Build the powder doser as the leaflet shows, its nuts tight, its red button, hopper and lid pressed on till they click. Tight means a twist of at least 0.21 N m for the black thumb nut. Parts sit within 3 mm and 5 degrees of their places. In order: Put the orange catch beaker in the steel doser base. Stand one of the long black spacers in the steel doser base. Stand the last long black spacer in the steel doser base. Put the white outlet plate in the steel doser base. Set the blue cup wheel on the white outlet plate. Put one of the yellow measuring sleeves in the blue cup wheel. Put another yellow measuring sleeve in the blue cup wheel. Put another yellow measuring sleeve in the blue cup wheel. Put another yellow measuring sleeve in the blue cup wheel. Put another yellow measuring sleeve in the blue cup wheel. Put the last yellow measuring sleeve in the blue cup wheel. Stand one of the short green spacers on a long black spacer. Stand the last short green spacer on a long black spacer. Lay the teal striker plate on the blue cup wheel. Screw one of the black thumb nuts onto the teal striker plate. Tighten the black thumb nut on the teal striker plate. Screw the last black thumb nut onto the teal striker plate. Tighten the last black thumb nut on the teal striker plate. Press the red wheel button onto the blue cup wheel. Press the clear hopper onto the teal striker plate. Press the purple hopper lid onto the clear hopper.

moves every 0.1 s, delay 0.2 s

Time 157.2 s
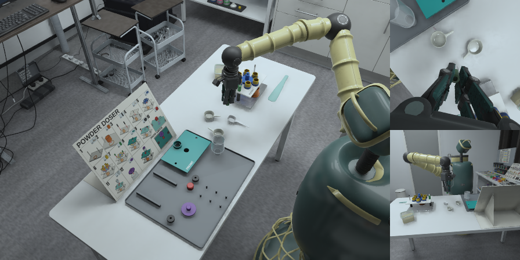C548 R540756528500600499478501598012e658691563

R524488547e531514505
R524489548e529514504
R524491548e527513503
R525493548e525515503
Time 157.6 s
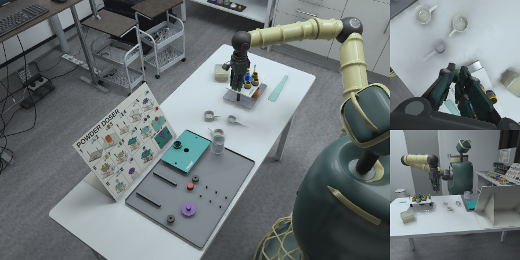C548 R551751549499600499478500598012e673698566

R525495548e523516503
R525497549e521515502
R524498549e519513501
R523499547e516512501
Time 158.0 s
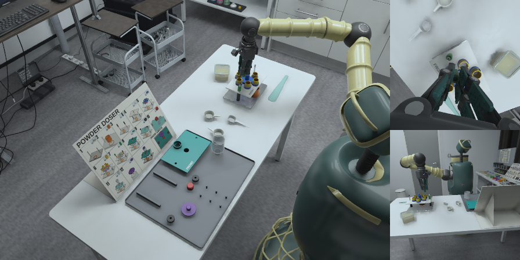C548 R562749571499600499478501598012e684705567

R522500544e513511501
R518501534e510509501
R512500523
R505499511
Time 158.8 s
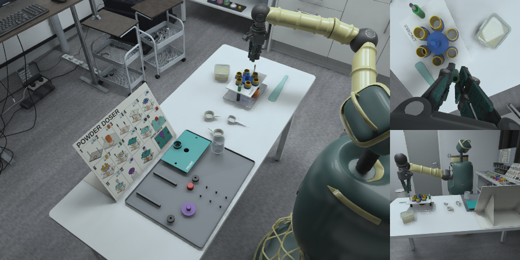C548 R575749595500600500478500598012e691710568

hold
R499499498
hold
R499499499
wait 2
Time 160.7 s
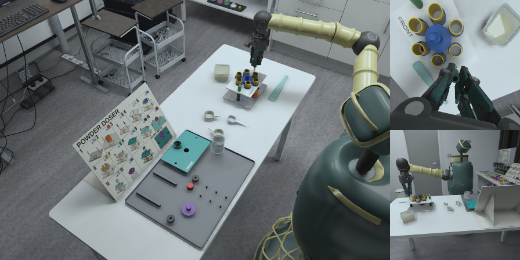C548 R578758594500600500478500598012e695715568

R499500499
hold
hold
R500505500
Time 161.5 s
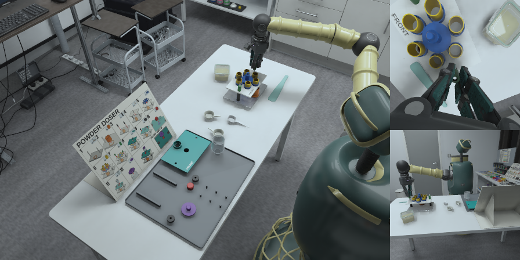C548 R578763594500600500478500598012e695716568

R499507500e501506501
R499503500
hold
hold
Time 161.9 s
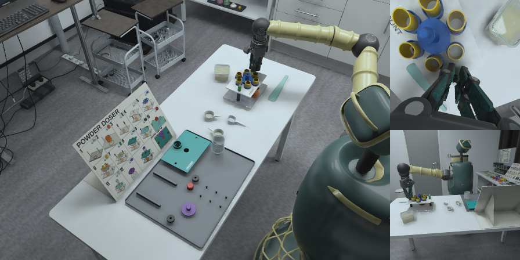C548 R578766594500600500478500598012e695718568

R499500499500500500513
hold
hold
hold
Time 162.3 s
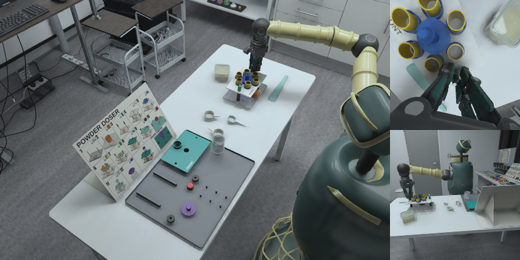C548 R578767594501600500478500598025e695718568

R500497499
R500489499
R500480499
R500473499501502500500
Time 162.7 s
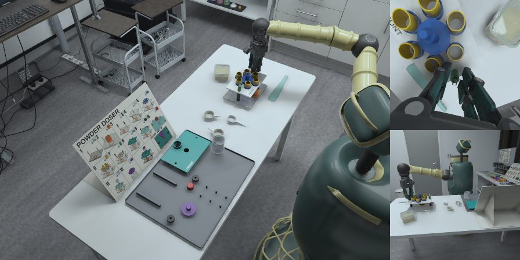C548 R578765594500600500478500598025e695717568

R499471498501504500523
R494479493500504500500
R488489486500504500500
R479496476500505500500e485490501
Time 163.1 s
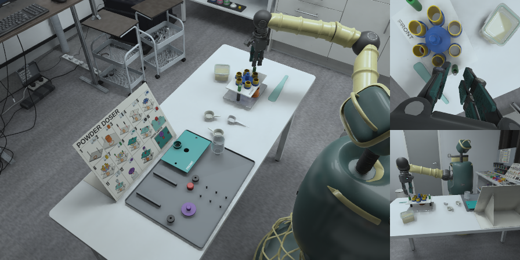C548 R577754593500600500483500598048e694713567

R472499468500506500500e479487501
R467499462500506500500e474483500
R465500459499507500500e471481499
R464501458499508500500e469480498
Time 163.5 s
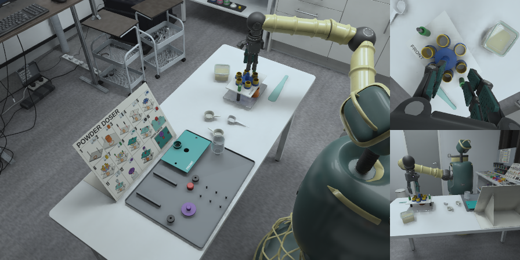C548 R565753580500600501491499600048e685707568

R464502458500508500500e467481497
R464504458500507501500e466482496
R464506459499507501500e465483495
R465508459499508501500e464485495
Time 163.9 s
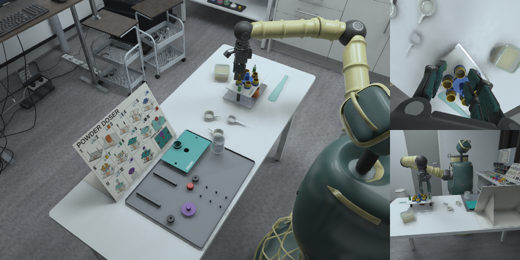C548 R549754562501600501503499600048e670698566

R465510459500508501500e461486494
R464511459500507500500e459486492
R464512459499507500500e458487490
R465513459499507501500e459489489
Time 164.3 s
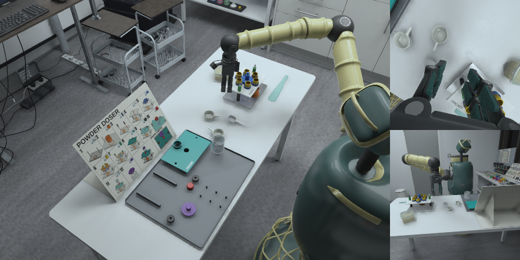C548 R534759544501600501515499599048e652691563

R465512460500508501500e458490488
R465511460500508501500e457491486
R464511459499507501500e456492484
R465512459499507501500e456494483
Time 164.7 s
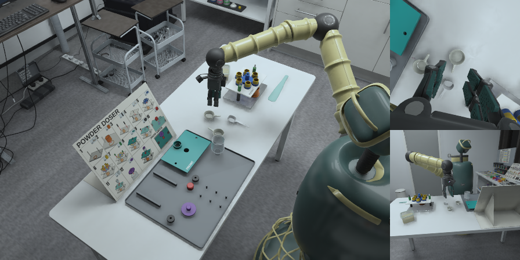C548 R518764526501600501527499596048e632686557

R464512460500508501500e455495481
R464512460500508501500e456496479
R464512459499507501500e456498477
R465512460499507501500e457499476
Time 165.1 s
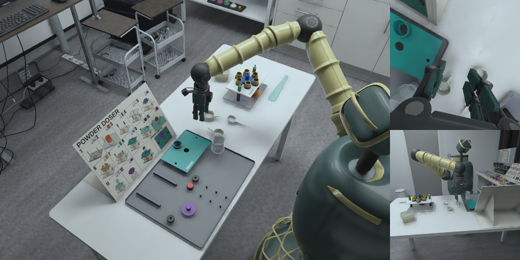C548 R502770508501600501538499593048e612683548

R465512460500508501500e457501474
R465511461500508501500e459502473
R467510463500507501500e462504474
R475509472500505501500
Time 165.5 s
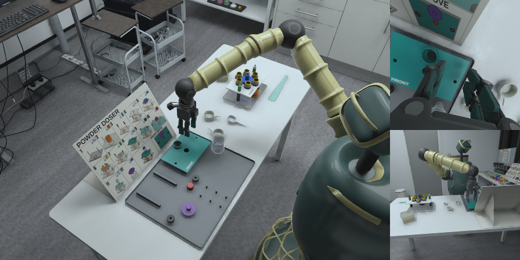C548 R487775490501600500548499588048e593683537

R484506482500503501500
R492502491
hold
R499500500
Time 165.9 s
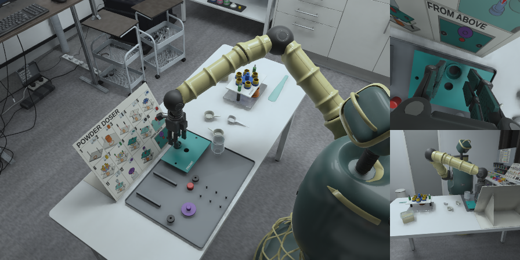C548 R479778481500600501553499585048e583684530

R500500500
R501500500
hold
R500504501
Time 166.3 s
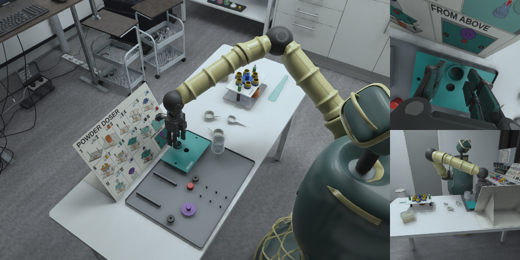C548 R479778481500600500553500585048e583684530

R500511500
R500515499
R500514499e496508503
R500510500
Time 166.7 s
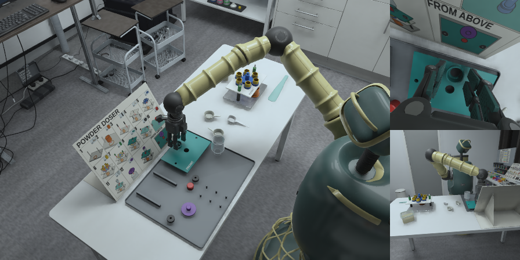C548 R479782481500600500553500585048e582685530

hold
hold
R500499499500500500482
hold
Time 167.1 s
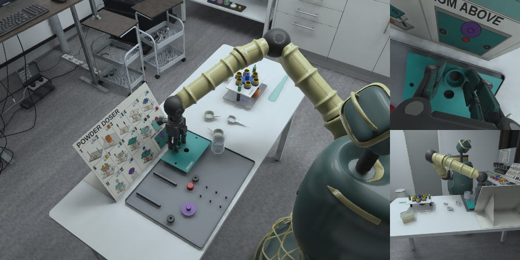C548 R479785481500600500553500585048e582687531

hold
hold
R501498500
R501490500
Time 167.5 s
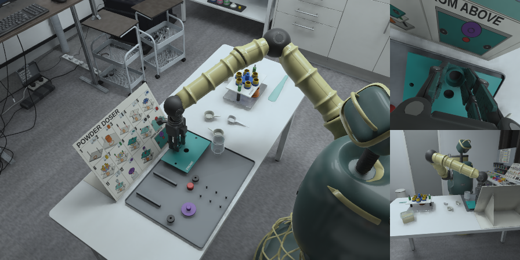C548 R479785481500600500553500585037e582687531

R501479501500500500490
R505467506e514488503
R511459514e521486507
R518458522e529485512
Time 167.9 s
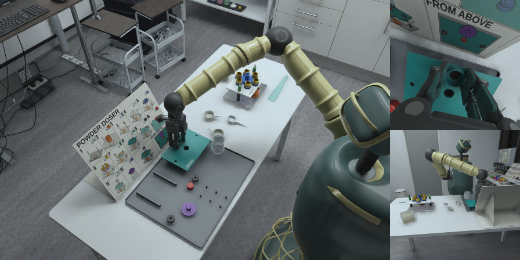C548 R480777482500600501553500585037e585683531

R524461528e534487516
R528469534500501499500e537490519
R530476538e539494521
R532483541e540498522
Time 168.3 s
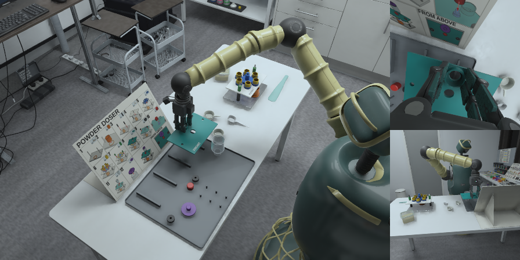C548 R490760494499600500553500585037e600677538

R534489542e541501522
R534492543e541503522
R534493543e541505520
R534493543e541506518
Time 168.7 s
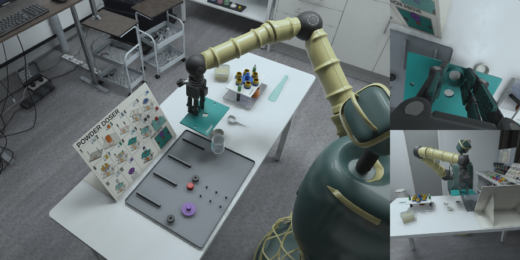C548 R504754513499600500553500585037e619678548

R534493542e540508517
R534492543e540508516
R534493543e540509514
R534494542e539511513
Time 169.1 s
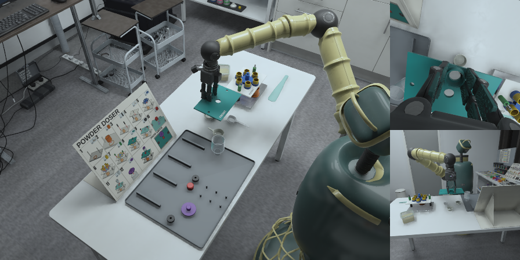C548 R520751532499600500553500585037e638681556

R534494543e538512512
R533495543e536513510
R532496541e534513508
R528499534e528512507
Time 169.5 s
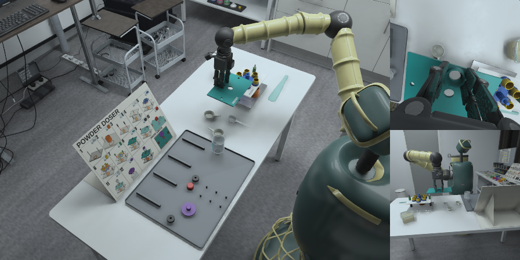C548 R535749551499600500553500585037e655687561

R521502526e521511506
R515507519
R511510513
R506506507
